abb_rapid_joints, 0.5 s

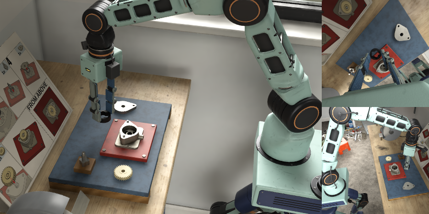R joints -31 26 -35 92 17 67 20, 535 47 1021, 1 1 -100, -47 -88 -1, 39. Torso joints 320. Camera 212 973 1776, 14 -78 -61, -98 -20 4
MoveAbsJ [-31.5,26.2,-35.4,91.7,16.6,66.7,20.4], vmax, fine, tool0;
g_MoveTo 38.6;
Set_torso [320.3];

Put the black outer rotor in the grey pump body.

MoveAbsJ [-44.7,15.2,-41.8,106.4,11.4,62.6,53.6], vmax, fine, tool0;
g_MoveTo 0.0;
